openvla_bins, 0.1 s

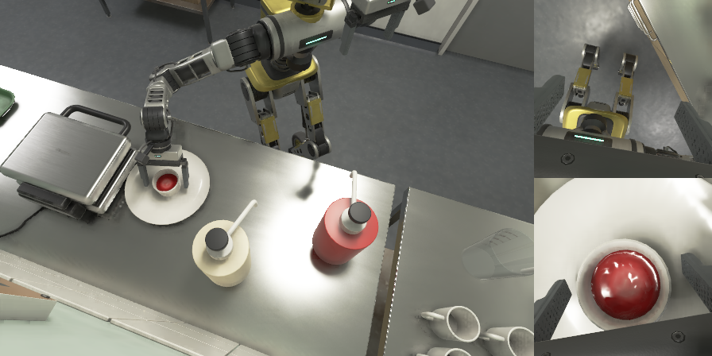R -305 14 929, -4 83 56, -100 -4 0, 110. L 226 -311 692, -2 44 90, -90 39 -21, 110. Camera 1758, 2 -44 -90

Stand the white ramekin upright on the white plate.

128 128 128 128 128 128 255 128 128 128 128 128 128 255
